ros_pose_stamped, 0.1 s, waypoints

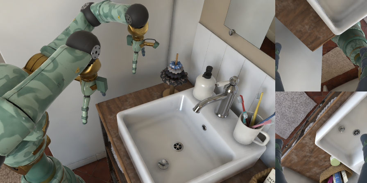R 299 52 392, 0 0 -100, 0 100 0, 83, tips 0 -49 96, 0 49 97. L 313 325 338, 2 4 -100, 2 -100 -4, 83, tips 0 50 96, 0 -49 97. Camera 536 -264 817, -26 66 -70, 93 36 0
right_pose: {position: {x: 0.2988, y: 0.0520, z: 0.3920}, orientation: {x: 0.000, y: -1.000, z: 0.001, w: 0.001}}
right_gripper: {position: 0.0832}
right_thumb: {thumb_x: 0.0000, thumb_y: -0.0495, thumb_z: 0.0965}
right_index: {index_x: 0.0000, index_y: 0.0490, index_z: 0.0969}
left_pose: {position: {x: 0.3134, y: 0.3246, z: 0.3385}, orientation: {x: -1.000, y: -0.010, z: -0.011, w: 0.020}}
left_gripper: {position: 0.0832}
left_thumb: {thumb_x: 0.0000, thumb_y: 0.0496, thumb_z: 0.0964}
left_index: {index_x: 0.0000, index_y: -0.0493, index_z: 0.0967}

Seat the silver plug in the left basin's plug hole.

right_pose: {position: {x: 0.2992, y: 0.0521, z: 0.3915}, orientation: {x: -0.001, y: -1.000, z: 0.000, w: 0.000}}
left_pose: {position: {x: 0.3600, y: 0.2966, z: 0.2892}, orientation: {x: -0.992, y: -0.030, z: -0.092, w: 0.086}}
